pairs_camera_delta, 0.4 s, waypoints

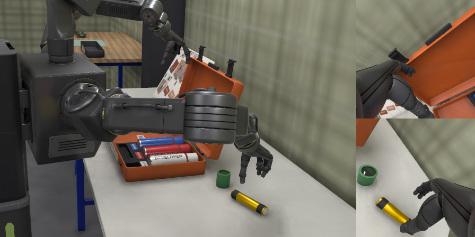R 202 156 1161, -5 95 32, 77 -17 62, 63, tips 12 1 105, 20 77 105, 5 77 105, -8 34 55, -18 33 50. L -9 -205 1540, -5 95 32, -89 10 -44, 81, tips 13 11 103, 20 -89 104, 5 -90 105, -8 -33 56, -18 -32 50. Base. Camera 607, 5 -95 -32

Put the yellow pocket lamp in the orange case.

R: position x=-1 y=+25 z=+9 rotation rx=+0.0 ry=+0.0 rz=-0.2 grip=-15 thumb thumb_x=+0 thumb_y=+10 thumb_z=+0 index index_x=+0 index_y=-10 index_z=+0 middle middle_x=+0 middle_y=-10 middle_z=+0 ring ring_x=+0 ring_y=+0 ring_z=+0 little little_x=+0 little_y=+0 little_z=-1 | L: position x=+0 y=+0 z=+0 rotation rx=+0.0 ry=+0.0 rz=-0.1 thumb thumb_x=+0 thumb_y=+0 thumb_z=+0 index index_x=+0 index_y=+0 index_z=+0 middle middle_x=+0 middle_y=+0 middle_z=+0 ring ring_x=+0 ring_y=+0 ring_z=+0 little little_x=+0 little_y=+0 little_z=+0 | base forward=+0 left=+0 turn_left=+0.0
